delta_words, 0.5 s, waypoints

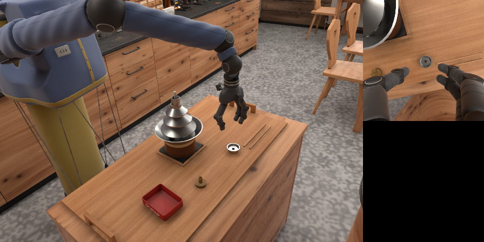R 157 687 1003, 0 100 0, 84 0 55, 67, tips 0 -46 177, 15 44 178, -15 44 178. Base. Camera 863, -4 55 83, 100 8 0

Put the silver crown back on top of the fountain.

R right 13 down 119 near 4 tipright 1 open 1t500500500i500500500m500500500 B500500500
